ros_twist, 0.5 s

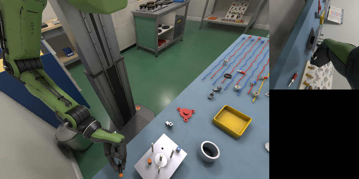R 367 -330 913, 70 -50 -51, 58 82 0, 1, tips 15 35 125, 16 56 126, 7 45 63, -10 44 56. Base. Camera 497 -315 1351, -53 46 -72, 75 65 -13

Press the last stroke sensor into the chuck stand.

twist: {linear: {x: 0.001, y: 0.001, z: -0.058}, angular: {x: 0.00, y: 0.00, z: 0.00}}
gripper: {position: 0.000}
thumb: {thumb_x: 0.000, thumb_y: 0.000, thumb_z: 0.000}
index: {index_x: 0.000, index_y: 0.000, index_z: 0.000}
middle: {middle_x: 0.000, middle_y: 0.000, middle_z: 0.000}
ring: {ring_x: 0.000, ring_y: 0.000, ring_z: 0.000}
cmd_vel: {linear: {x: 0.000, y: 0.000}, angular: {z: 0.000}}
